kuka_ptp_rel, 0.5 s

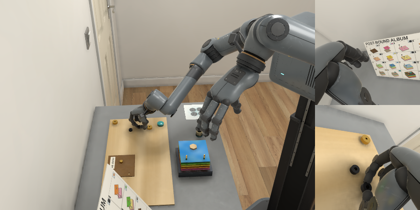R joints -3 57 -25 88 16 -72 109, 441 -561 870, 0 1 -100, 15 -99 -1, 4, tips 17 30 107, 25 58 109, 6 44 68, -13 41 59. L joints 98 57 -64 86 -102 85 -129, 603 60 1367, 0 0 -100, -100 0 0, 96, tips 17 13 122, 29 -106 123, 6 -107 125, -18 -107 121. Torso joints 817. Base. Camera 1103 477 1858, -49 -66 -58, -79 61 -3

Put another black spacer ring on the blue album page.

R: PTP_REL {A1 -2.39, A2 2.83, A3 2.43, A4 5.24, A5 1.40, A6 -1.15, A7 -1.94}
R: GRIP(0.0)
R: SET_middle({middle_x 0.0, middle_y 1.2, middle_z -3.2})
R: SET_ring({ring_x 0.0, ring_y 1.0, ring_z -1.7})
L: PTP_REL {A1 -0.01, A2 0.14, A3 0.04, A4 0.21, A5 0.03, A6 0.02, A7 0.07}
